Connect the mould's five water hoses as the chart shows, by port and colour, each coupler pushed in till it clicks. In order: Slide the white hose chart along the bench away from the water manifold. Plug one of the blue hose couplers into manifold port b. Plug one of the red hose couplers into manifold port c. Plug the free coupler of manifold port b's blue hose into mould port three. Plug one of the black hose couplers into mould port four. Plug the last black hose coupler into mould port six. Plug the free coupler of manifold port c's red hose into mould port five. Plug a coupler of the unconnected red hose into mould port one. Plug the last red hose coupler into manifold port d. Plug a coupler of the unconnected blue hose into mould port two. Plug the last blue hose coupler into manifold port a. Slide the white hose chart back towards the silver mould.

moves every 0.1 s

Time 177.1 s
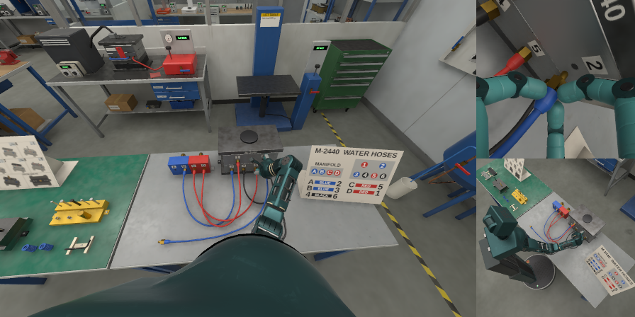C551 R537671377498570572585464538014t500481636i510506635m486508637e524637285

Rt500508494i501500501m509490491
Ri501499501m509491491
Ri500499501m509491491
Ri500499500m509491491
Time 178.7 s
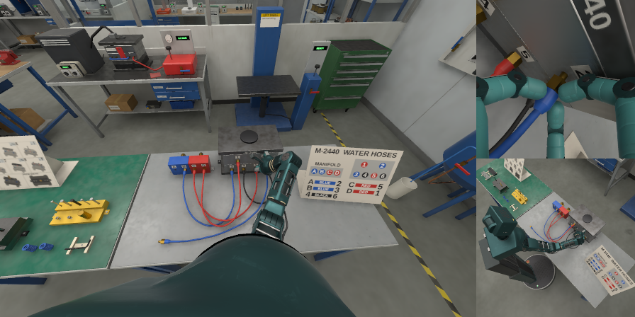C551 R537671382498570572585464538015t500481636i511506635m486508637e525635289

R500500502503500500500t500513492i495496498m514487486
R500501502507500501500t500513491i495496497m514487485
R500501502509500501500t500512492i496496498m514486485
R500501504509500500500i496496498m514486485
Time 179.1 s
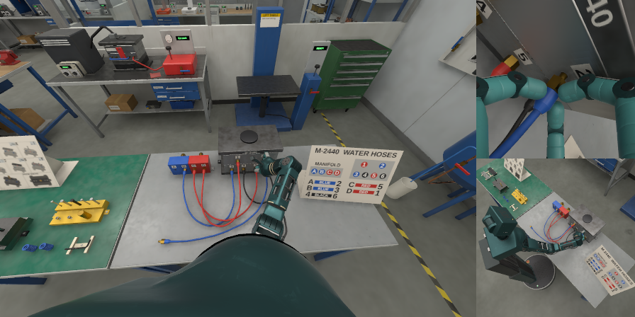C551 R537672383497564577586462535015t500481636i510506635m486508636e524637286

R500500507507500500500i496496498m514486486
R500499511i496496498m514486485
R499499514i497497499m513486486
R499499515i498497500m513486486
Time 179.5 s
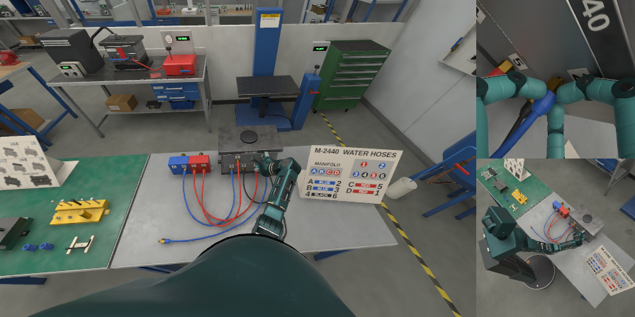C551 R537672385497560580586460533014t500481636i509505634m486508636e524637287

R500500516i499498501m513486486
R500500519t500512494i491495492m514492489
R500500521
R500500523
